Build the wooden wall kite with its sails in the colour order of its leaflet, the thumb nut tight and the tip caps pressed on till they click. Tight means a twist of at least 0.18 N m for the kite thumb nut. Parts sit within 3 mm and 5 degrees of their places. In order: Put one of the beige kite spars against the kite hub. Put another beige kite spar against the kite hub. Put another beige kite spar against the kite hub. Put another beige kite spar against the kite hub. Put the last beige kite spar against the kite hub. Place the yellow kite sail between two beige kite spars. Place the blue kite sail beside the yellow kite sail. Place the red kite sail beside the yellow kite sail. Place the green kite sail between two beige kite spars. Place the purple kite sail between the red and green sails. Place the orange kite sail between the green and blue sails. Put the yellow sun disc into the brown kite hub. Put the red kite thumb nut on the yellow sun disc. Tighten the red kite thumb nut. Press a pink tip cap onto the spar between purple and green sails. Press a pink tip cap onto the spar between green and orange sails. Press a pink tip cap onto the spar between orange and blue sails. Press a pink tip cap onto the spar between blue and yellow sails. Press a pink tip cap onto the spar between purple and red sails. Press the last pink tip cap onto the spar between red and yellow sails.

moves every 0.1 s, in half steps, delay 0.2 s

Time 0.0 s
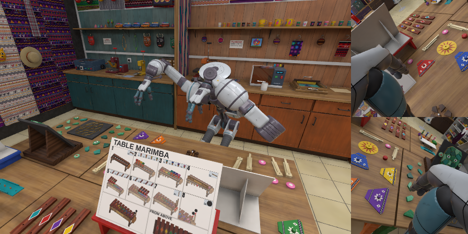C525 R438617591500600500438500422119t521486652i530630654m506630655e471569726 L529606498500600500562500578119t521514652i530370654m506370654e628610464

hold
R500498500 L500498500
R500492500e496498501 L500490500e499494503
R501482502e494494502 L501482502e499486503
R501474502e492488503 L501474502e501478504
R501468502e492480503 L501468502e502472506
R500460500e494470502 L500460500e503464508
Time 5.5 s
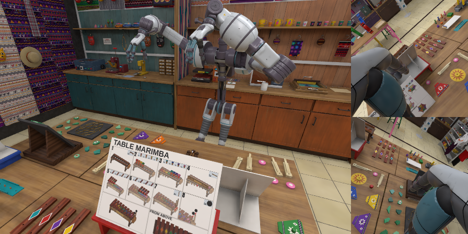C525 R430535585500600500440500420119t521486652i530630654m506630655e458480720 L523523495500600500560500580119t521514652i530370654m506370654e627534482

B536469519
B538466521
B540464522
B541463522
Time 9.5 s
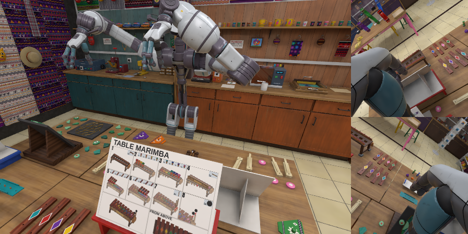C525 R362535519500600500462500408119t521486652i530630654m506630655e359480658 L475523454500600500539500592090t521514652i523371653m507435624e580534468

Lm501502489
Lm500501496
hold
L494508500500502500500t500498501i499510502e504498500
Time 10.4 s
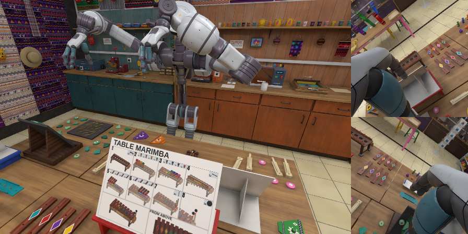C525 R362535519500600500462500408119t521486652i530630654m506630655e359480658 L470531455501600499548500588071t521508653i521386654m508446593e583533469

L428616511502538502500t500496498i501511491e482572500
L428616511500538502500t500494499i502510486e480570502
L430616513500538502500t500491500i503509485e478570502
L430616513500538502500t500491498i501504492e474570505
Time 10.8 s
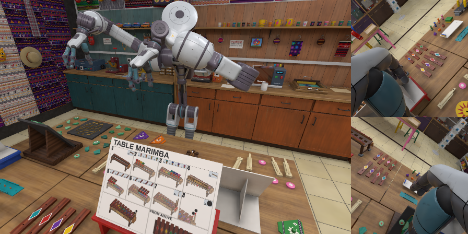C525 R362535519500600500462500408119t521486652i530630654m506630655e359480658 L455555458501600500570499572052t522497653i522401648m508446593e579546469

L430616513500540502500t501490492i501504495e470570505
L428616511500540502500t502489484i501504498e466566507
L428620511502538502500t502489483e462566509
L428616511500538502500t501491488e458562511
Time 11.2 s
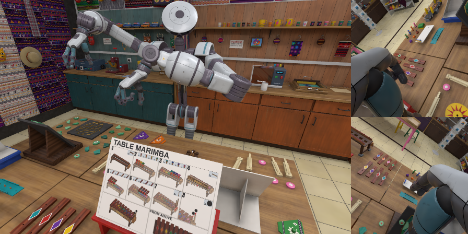C525 R362534519500600500462500408119t521486652i530630654m506630655e359480658 L441578460501600500587499549036t523484648i524409636m508446593e572560469

L430614513500538502500t499499502i500503499m500500499e454558513
L430616515500538502500t499505504i499500500m500499500e448558515
L430616513500538502500t500500498e442556517
L430618513500538502500t501497495i500499501m500500501e436554517
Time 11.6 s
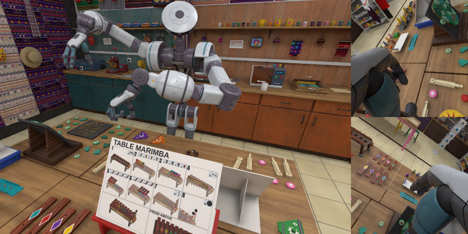C525 R362535519500600500462500408119t521486652i530630654m506630655e359480658 L426602463501600500597499524026t524476638i525412635m508446592e562571472

L428618513500538502500t501495495e432552521
L428616513500538502500t500500499e424548524
L428614513500538502500t500499500
L430616513500538502500t500499500
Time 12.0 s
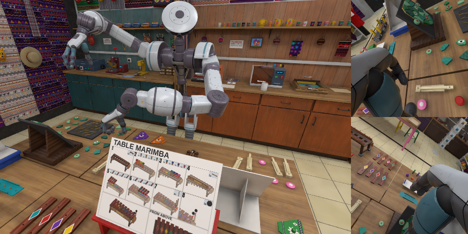C525 R362535519500600500462500408119t521486652i530630654m506630655e359480658 L411626466501600500600499496024t524474633i525411635m508446593e547581476

L432616513500536502500
L436612511500534500500
L442600511500530500500
L460578511498522502500
